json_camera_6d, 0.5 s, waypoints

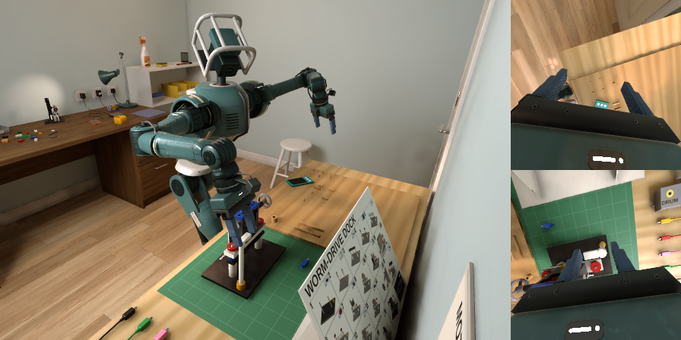R -25 156 749, 27 93 25, -51 35 -79, 53. L 319 -192 1412, 27 79 55, 47 39 -79, 100. Base. Camera 637, 3 -91 -42
{"right": {"position": [-0.025, 0.156, 0.749], "rotation": [0.818, -0.084, -0.568, -0.509, 0.353, -0.785], "gripper": 0.053}, "left": {"position": [0.319, -0.192, 1.412], "rotation": [0.838, -0.476, 0.266, 0.471, 0.387, -0.793], "gripper": 0.100}, "base": [0.000, 0.000, 0.000]}

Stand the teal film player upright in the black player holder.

{"right": {"position": [-0.024, 0.143, 0.744], "rotation": [0.818, -0.085, -0.568, -0.509, 0.353, -0.785], "gripper": 0.053}, "left": {"position": [0.319, -0.192, 1.412], "rotation": [0.838, -0.476, 0.266, 0.471, 0.386, -0.793], "gripper": 0.100}, "base": [0.000, 0.000, 0.000]}
